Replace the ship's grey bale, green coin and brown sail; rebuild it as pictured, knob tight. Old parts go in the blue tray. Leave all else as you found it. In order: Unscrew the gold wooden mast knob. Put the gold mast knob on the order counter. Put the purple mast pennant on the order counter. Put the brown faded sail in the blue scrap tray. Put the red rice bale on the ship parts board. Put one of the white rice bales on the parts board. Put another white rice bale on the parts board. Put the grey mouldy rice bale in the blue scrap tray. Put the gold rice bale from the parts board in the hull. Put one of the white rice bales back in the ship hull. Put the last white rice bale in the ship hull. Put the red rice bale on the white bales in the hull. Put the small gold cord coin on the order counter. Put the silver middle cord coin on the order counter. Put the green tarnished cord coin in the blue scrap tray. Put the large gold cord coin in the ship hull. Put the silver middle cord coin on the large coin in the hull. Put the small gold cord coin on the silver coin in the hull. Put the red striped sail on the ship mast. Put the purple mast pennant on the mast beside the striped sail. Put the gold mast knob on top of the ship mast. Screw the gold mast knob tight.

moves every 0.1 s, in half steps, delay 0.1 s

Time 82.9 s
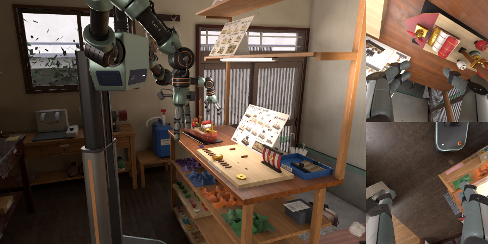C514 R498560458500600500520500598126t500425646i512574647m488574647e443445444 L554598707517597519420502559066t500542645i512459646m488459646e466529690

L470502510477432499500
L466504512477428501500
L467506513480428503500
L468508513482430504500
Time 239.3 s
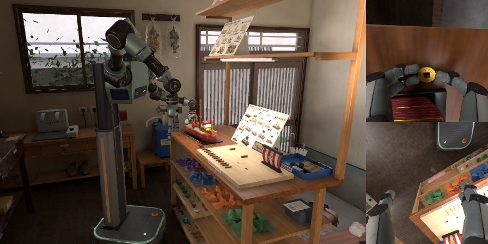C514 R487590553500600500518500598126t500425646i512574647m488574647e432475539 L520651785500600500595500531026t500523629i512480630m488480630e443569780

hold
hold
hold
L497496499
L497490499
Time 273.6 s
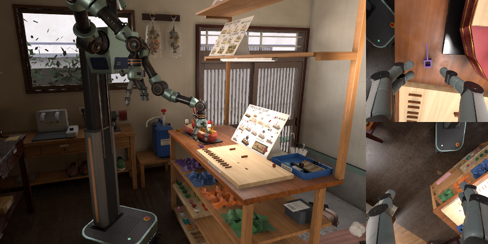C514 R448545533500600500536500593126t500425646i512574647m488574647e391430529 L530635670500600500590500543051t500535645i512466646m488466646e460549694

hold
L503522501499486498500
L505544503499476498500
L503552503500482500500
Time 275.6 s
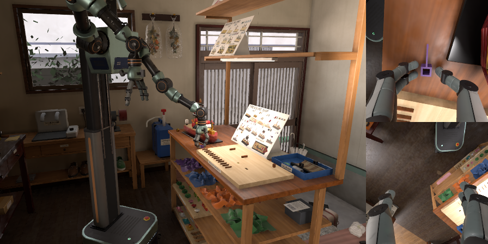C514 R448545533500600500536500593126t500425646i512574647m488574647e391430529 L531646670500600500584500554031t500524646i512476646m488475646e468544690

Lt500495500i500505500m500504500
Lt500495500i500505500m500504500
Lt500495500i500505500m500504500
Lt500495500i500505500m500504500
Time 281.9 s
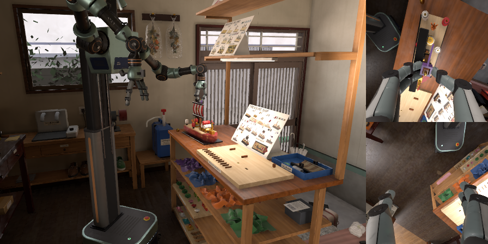C514 R448545533500600500536500593126t500425646i512574647m488574647e392430529 L534577733497600501580502560015t500515645i512484646m488483646e460526756

L500500500
hold
hold
hold
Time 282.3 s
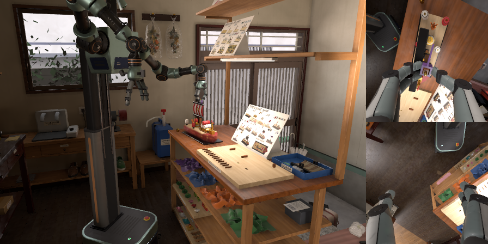C514 R448545533500600500536500593126t500425646i512574647m488574647e392430529 L534577732497600501580502560016t500516645i512483646m488482646e460526756

Lt500495498i500505498m500503499
Lt500501500i500501500m500500501
Lt500502500i500499500m500498500
Lt500503500i500497500m500497500
Lt500503500i500496500m500496500
Lt500509500i500492500m500491500
Lt500516500i500482500m500481500
Li500481499m500479500
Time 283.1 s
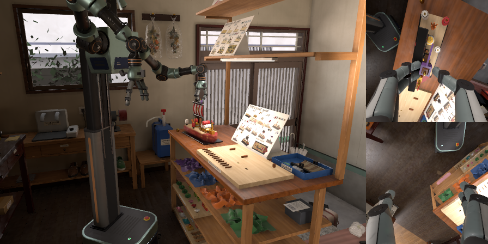C514 R448545533500600500536500593126t500425646i512574647m488574647e392430529 L534577732497600501580502560029t500523645i512478646m488476646e460526756

Li500483499m500485500
Lt500504500i500495500m500498500
Li500502500m500505500
Li500505500
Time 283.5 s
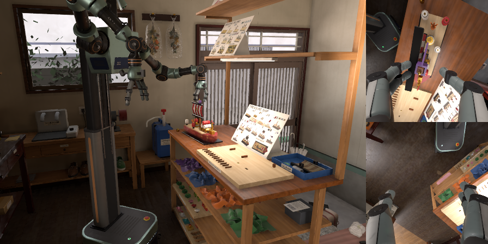C514 R448545533500600500536500593126t500425646i512574647m488574647e392430529 L534577732497600501580502560056t500534645i512461646m488461646e460526756

L498484501i500504500
L498462501
L492450503501490502500
L480456504504472507500
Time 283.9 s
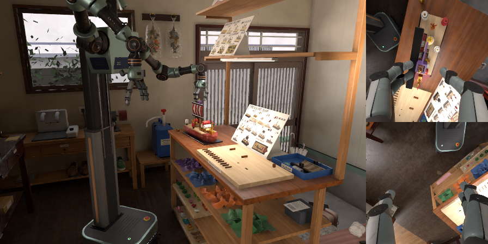C514 R448545533500600500536500593126t500425646i512574647m488574647e392430529 L534573732497600501579502561052t500535645i512465646m488465646e461523758

L467474509510456509500
L451494517512440511500
L439514525514432510500
L434526531516428509500
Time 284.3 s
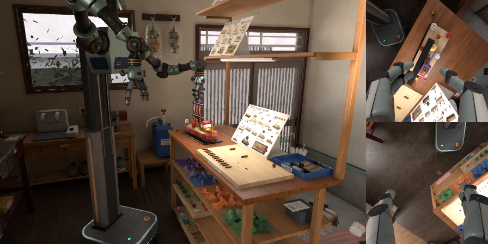C514 R448545533500600500536500593126t500425646i512574647m488574647e392430529 L527569735489599506553501585052t500535645i512466646m488465646e458519763

L437534532517430507500
L439542533518430504500
L442548534517428501500
L443554536518426498500
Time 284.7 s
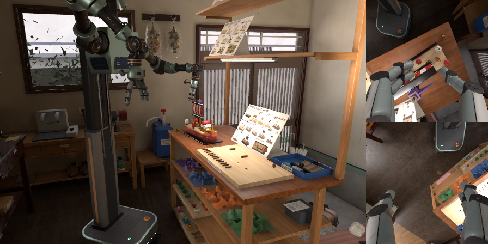C514 R448545533500600500536500593126t500425646i512574647m488574647e392430529 L514577742481598511505490599052t500535645i512466646m488465646e452512770

L443556538518428498500
L446558539518430496500
L449562543518428492500
L452564546516428490500
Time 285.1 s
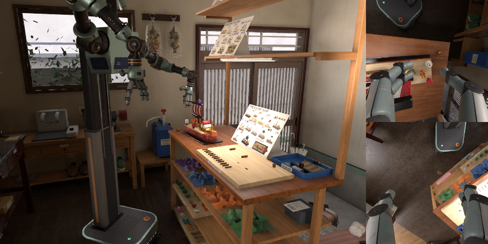C514 R448545533500600500536500593126t500425646i512574647m488574647e392430529 L503590750478597513455478586052t500535645i512466646m488466646e447505775

L455566547515428489500
L458566550514428487500
L462568551511428484500
L467568553509430482500
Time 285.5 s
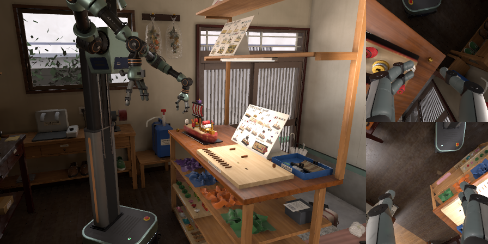C514 R448545533500600500536500593126t500425646i512574647m488574647e392430529 L494604761480597512416476549052t500535645i512466646m488466646e443504777

L472572554506428481500
L477572550504430480500
L482576546501432478500
L491576535497436478500
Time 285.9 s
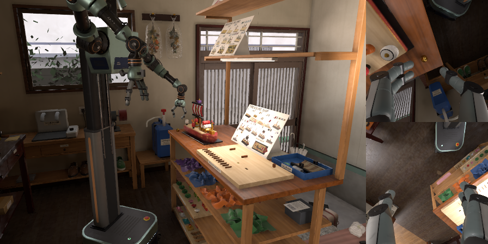C514 R448545533500600500536500593126t500425646i512574647m488574647e392430529 L489620772488599507401488499052t500535645i512466646m488466646e435512775

L494570521496444480500
L497558509494456483500
L499534503496474489500
L496516501
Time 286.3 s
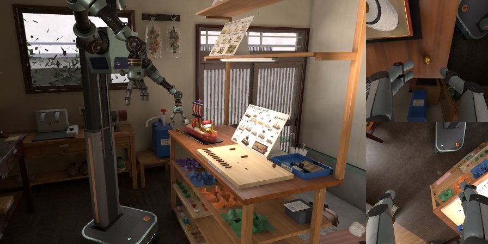C514 R448545533500600500536500593126t500425646i512574647m488574647e392430529 L488634776499600501407499463052t500535645i512466646m488466646e430522770

hold
hold
hold
hold
L498520501500498500500
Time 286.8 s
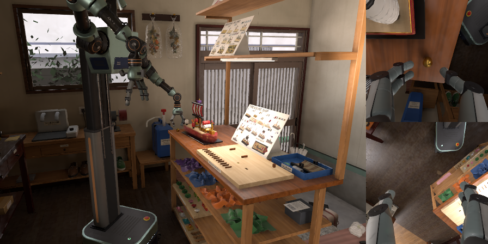C514 R448545533500600500536500593126t500425646i512574647m488574647e392430529 L488635776500600501408501461052t500535645i512466646m488466646e430523769

L498544501
L495554497
L497544499
L497528499
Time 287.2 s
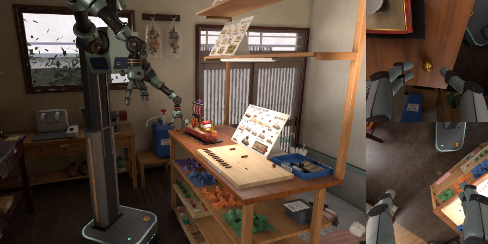C514 R448545533500600500536500593126t500425646i512574647m488574647e392430529 L488644776500600500408500460052t500535645i512466646m488466646e431532762

hold
hold
hold
Lt500496500i500504500m500504500
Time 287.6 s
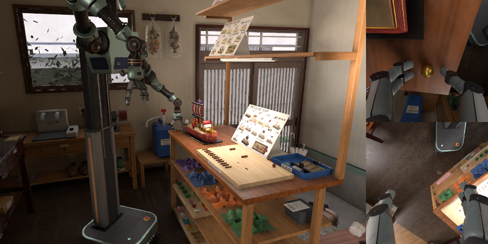C514 R448545533500600500536500593126t500425646i512574647m488574647e392430529 L488646776500600501408500460052t500535645i512466646m488466646e432534761

Lt500495500
Li500504500m500505500
Lt500495500i500504500m500505500
Lt500495500i500504500
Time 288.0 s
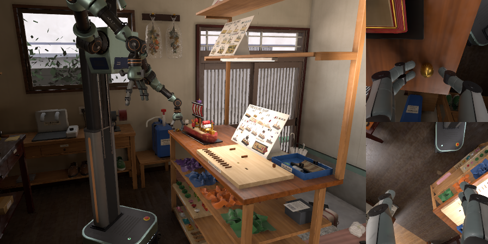C514 R448545533500600500536500593126t500425646i512574647m488574647e392430529 L488646776500600501408500460044t500531645i512469646m488470646e432533761

Lt500495500i500504500m500504500
Lt500495500i500504500m500504500
Lt500495500i500504500m500504500
Lt500495500i500504500m500504500
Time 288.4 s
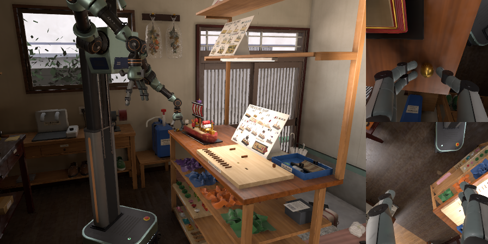C514 R448545533500600500536500593126t500425646i512574647m488574647e392430529 L488646776500600501408500460034t500525645i512474646m488474646e432533761

Lt500495500i500504500m500504500
Lt500495500i500504500m500504500
Lt500495500i500504500m500504500
Lt500495500i500504500m500504500
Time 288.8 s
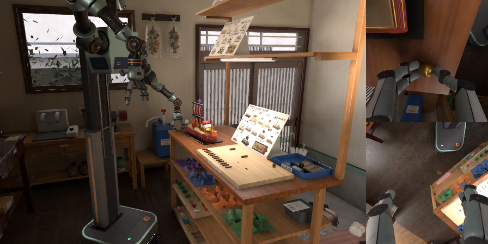C514 R448545533500600500536500593126t500425646i512574647m488574647e392430529 L488646776500600501408500460024t500520646i512478646m488479646e432533761

Lt500495500i500504500m500504500
Lt500497500i500504500m500504500
Lt500500499i500499500m500504500
Lt500495498i500503499m500502499
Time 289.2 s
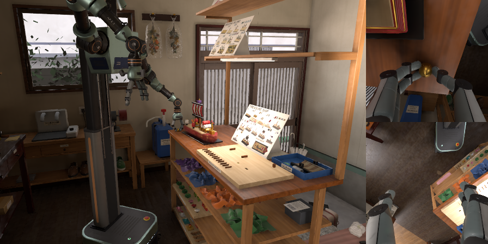C514 R448545533500600500536500593126t500425646i512574647m488574647e392430529 L488646776500600501408500460019t500517646i512481647m488482647e432533761

Lt500490496i500506498m500505498
Lt500485495i500510497m500508497
Lt500487495
Li500510497m500510497
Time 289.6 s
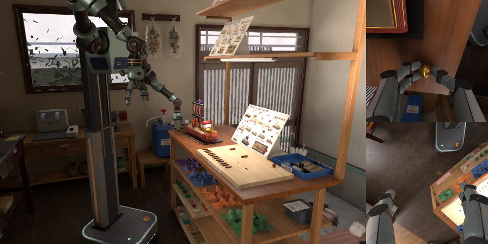C514 R448545533500600500536500593126t500425646i512574647m488574647e392430529 L488646776500600501408500460016t500514645i512481646m488482646e432533761

hold
L498494501
L498476501498498501500
L500454500501494502500
L505434496505472509500
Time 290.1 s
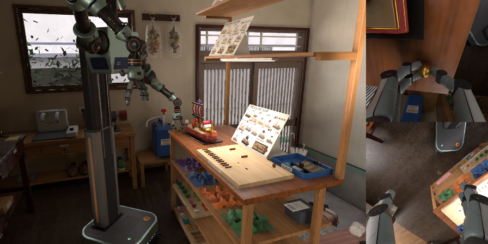C514 R448545533500600500536500593126t500425646i512574647m488574647e392430529 L488643776500600500409500459015t500514645i512481646m488483646e430530764

L511420490509448514500
L520410483512432517500
L525406475514428516500
L530404464515428514500
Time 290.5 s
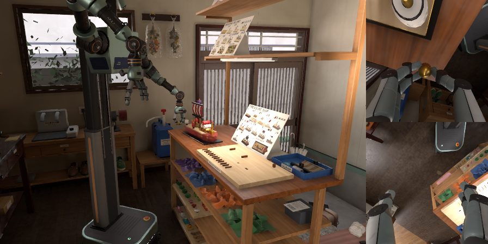C514 R448545533500600500536500593126t500425646i512574647m488574647e392430529 L491627773489599506431497428015t500514645i512482646m488483646e435519771

L532400458518428511500
L531404454517432507500
L531404449516434505500
L533406447515438501500
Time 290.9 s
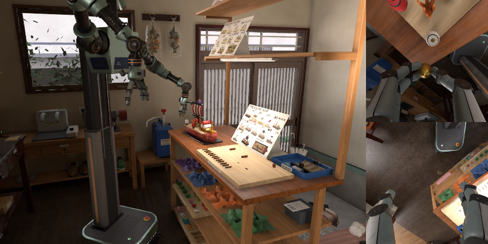C514 R448545533500600500536500593126t500425646i512574647m488574647e392430529 L498607764479597510473504404015t500514645i512482646m488483646e443510774

L535406446514440497500
L536410445513444494500
L538414445510446492500
L542416444508450491500
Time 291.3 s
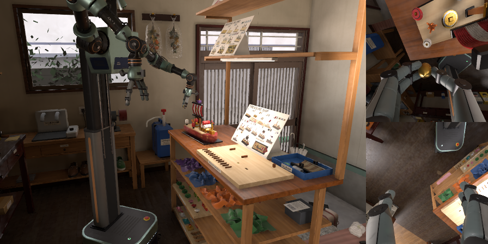C514 R448545533500600500536500593126t500425646i512574647m488574647e392430529 L506588753478597510515514402015t500514645i512482646m488483646e450504774

L548418442506450487500
L553424444503454484500
L557426445501456483500
L563434449498458482500
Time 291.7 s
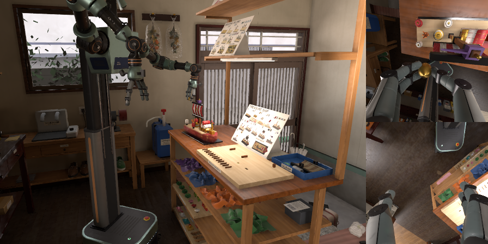C514 R448545533500600500536500593126t500425646i512574647m488574647e392430529 L517571740484598507550514414015t500514645i512482646m488483646e455509770

L562446454496460480500
L554462465494468481500
L540474476494476483500
L521488489496488489500
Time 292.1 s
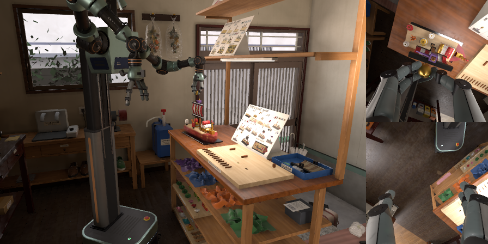C514 R448545533500600500536500593126t500425646i512574647m488574647e392430529 L530561731496600501571503430015t500514645i512482646m488483646e461516763

hold
hold
hold
hold
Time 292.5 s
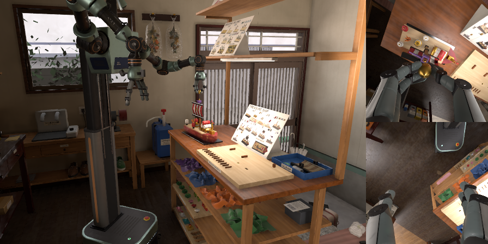C514 R448545533500600500536500593126t500425646i512574647m488574647e391430529 L532560730500600500574500432015t500514645i512482646m488483646e461516763

hold
L496512501
L496528501t500490496m500510496
L496534501
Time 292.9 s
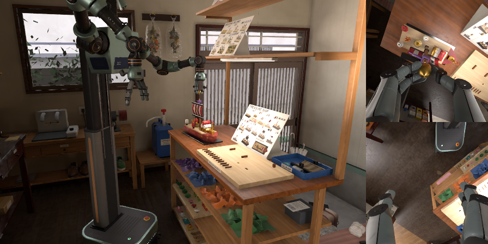C514 R448545533500600500536500593126t500425646i512574647m488574647e392430529 L532563731500600500574500432015t500514645i512482646m488483646e460517763

L496532501
L496526501
L496522499
L498514501
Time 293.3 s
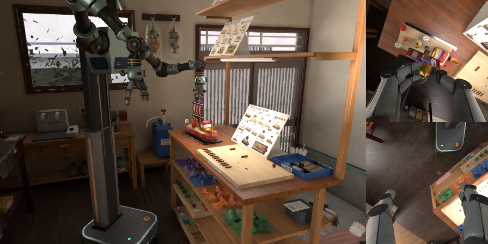C514 R448545533500600500536500593126t500425646i512574647m488574647e392430529 L532569731499600500574500432015t500515645i512482646m488483646e459520761

L498510501
L498508501
L496508499
hold
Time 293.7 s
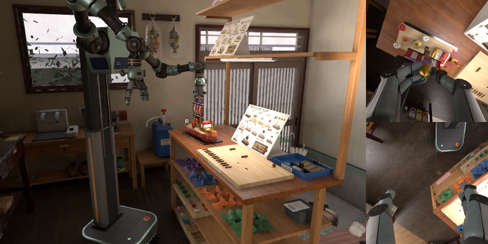C514 R448545533500600500536500593126t500425646i512574647m488574647e392430529 L532572731500600500574500432015t500515645i512482646m488483646e459522760

hold
L498500501
hold
L498500501500504500500
L496500501500532500500
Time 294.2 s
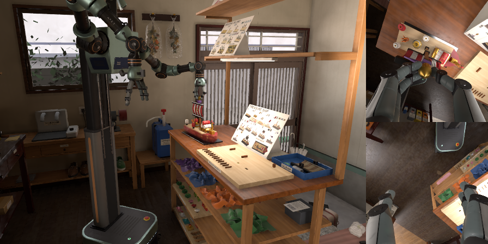C514 R448545533500600500536500593126t500425646i512574647m488574647e392430529 L532572731500600500573500432015t500515645i512482646m488483646e459522760

L494500500500566500500
L494500500500594500500
L494500500500612500500
L494500502500620500500
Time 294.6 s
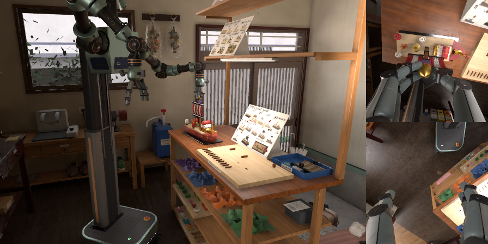C514 R448545533500600500536500593126t500425646i512574647m488574647e392430529 L532572730500600500530500405015t500515645i512482646m488483646e458522760

L492500503500620500500
L492500503500622500500
L494500502500618500500
L495500504500618500500
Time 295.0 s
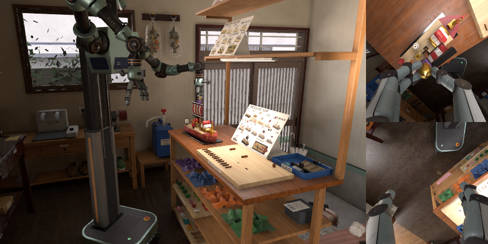C514 R448545533500600500536500593126t500425646i512574647m488574647e392430529 L531572731500600501447501415015t500515645i512482646m488484646e458521761

L497500505500620500500
L497500505500620500500
L497500505498622501500
L497500505501620502500
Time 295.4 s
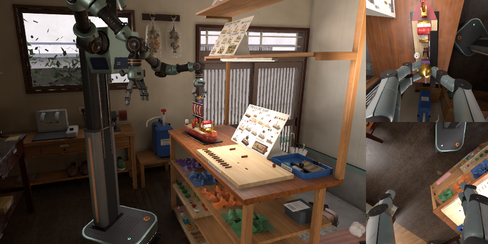C514 R448545533500600500536500593126t500425646i512574647m488574647e392430529 L531572731501600501401501485015t500515645i512482646m488484646e457520763

L499500504500618500500
L499500504500620500500
L499500504500618500500
L501500504500616500500
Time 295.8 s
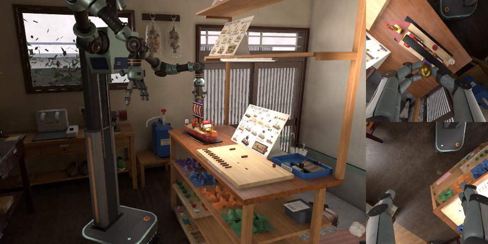C514 R448545533500600500536500593126t500425646i512574647m488574647e392430529 L531572732501600500425500566015t500515645i512482646m488484646e457519763

L503500501500614500500
L503500501500612500500
L501500502500612500500
L500500500502614499500
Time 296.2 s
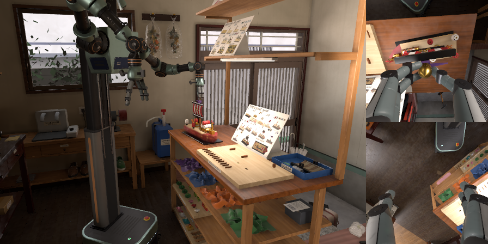C514 R448545533500600500536500593126t500425646i512574647m488574647e392430529 L532572732500600499498501600015t500515645i512482646m488484646e458520762

L501500497502618499500
L501500497500618500500
L499500498500618500500
L499500496500618500500
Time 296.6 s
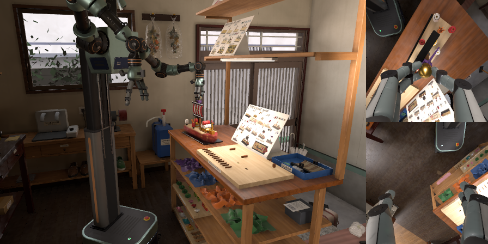C514 R448545533500600500536500593126t500425646i512574647m488574647e392430529 L532572732500600500574500568015t500515645i512482646m488484646e458521761

L499500496500620500500
L497500497500608500500
L497500497500592500500
L497500499500560500500
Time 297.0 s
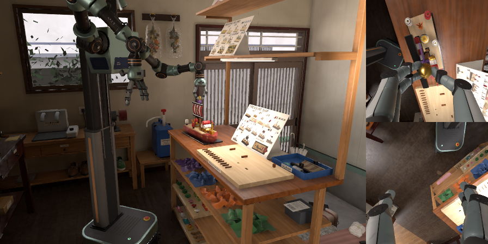C514 R448545533500600500536500593126t500425646i512574647m488574647e392430529 L532572731500600500600500493015t500515645i512482646m488484646e459522760

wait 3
Lt500494498i500506498m500505498
Lt500499500i500501500m500501500
Lt500501500i500499500m500499500
Lt500502500i500497500m500497500
